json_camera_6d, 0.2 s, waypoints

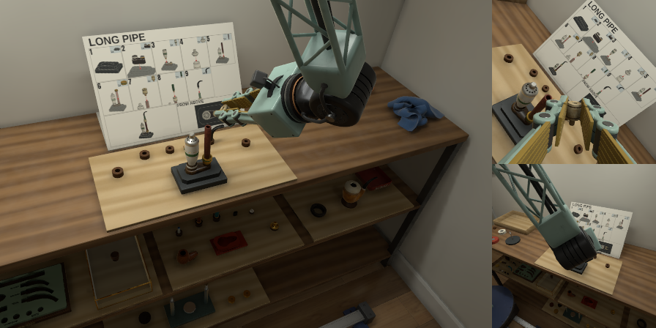R -40 -125 899, -57 -3 82, 47 -83 30, 22. Camera 732, 9 -74 -67
{"arm": {"position": [-0.040, -0.125, 0.899], "rotation": [-0.670, -0.560, -0.488, 0.472, -0.828, 0.302], "gripper": 0.022}}

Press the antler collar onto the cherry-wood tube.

{"arm": {"position": [-0.053, -0.124, 0.887], "rotation": [-0.395, -0.695, -0.601, 0.666, -0.667, 0.334], "gripper": 0.001}}
